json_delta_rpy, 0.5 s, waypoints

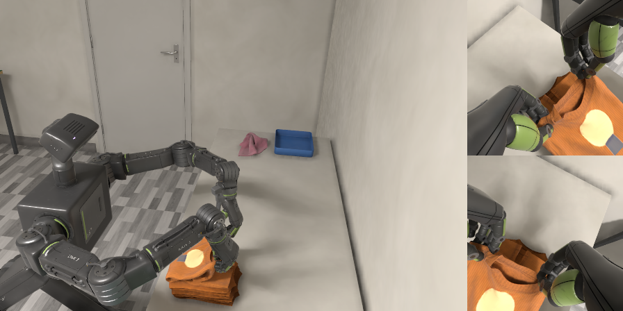R 534 -85 955, -44 27 -86, 90 8 -43, 0, tips 16 48 121, 21 56 124, 4 57 125, -12 53 121, -28 55 109. L 522 31 953, -50 -10 -86, -84 29 46, 0, tips 16 -45 122, 20 -58 125, 4 -55 124, -12 -52 121, -28 -54 110. Base. Camera 671 -1021 1827, -9 88 -47, 99 12 4

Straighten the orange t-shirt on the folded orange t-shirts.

{"right": {"position": {"x": 17.9, "y": 3.3, "z": -21.5}, "rotation": {"roll": -0.4, "pitch": 3.5, "yaw": -2.1}, "thumb": {"thumb_x": 1.0, "thumb_y": 9.0, "thumb_z": -4.0}, "index": {"index_x": -0.8, "index_y": -7.8, "index_z": -3.0}, "middle": {"middle_x": 0.3, "middle_y": -3.7, "middle_z": -1.4}, "ring": {"ring_x": 0.0, "ring_y": -0.1, "ring_z": 0.0}, "little": {"little_x": 0.1, "little_y": 0.0, "little_z": 0.0}}, "left": {"position": {"x": 14.8, "y": 7.3, "z": -20.4}, "rotation": {"roll": 1.1, "pitch": 5.3, "yaw": 8.8}, "thumb": {"thumb_x": 1.3, "thumb_y": -12.3, "thumb_z": -4.9}, "index": {"index_x": -0.3, "index_y": 10.4, "index_z": -4.0}, "middle": {"middle_x": 0.2, "middle_y": 3.7, "middle_z": -1.7}, "ring": {"ring_x": 0.0, "ring_y": -0.8, "ring_z": 0.0}, "little": {"little_x": 0.1, "little_y": 0.1, "little_z": 0.0}}}
